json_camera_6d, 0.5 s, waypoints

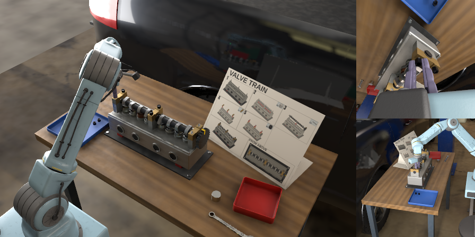R -249 -96 1417, 1 77 64, -23 -62 75, 12. Base. Camera 1030, 0 -77 -64
{"arm": {"position": [-0.249, -0.096, 1.417], "rotation": [-0.974, 0.156, -0.165, -0.227, -0.624, 0.748], "gripper": 0.012}, "base": [0.000, 0.000, 0.000]}

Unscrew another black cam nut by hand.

{"arm": {"position": [-0.251, -0.095, 1.418], "rotation": [-0.974, 0.153, -0.169, -0.228, -0.624, 0.748], "gripper": 0.027}, "base": [0.000, 0.001, 0.000]}
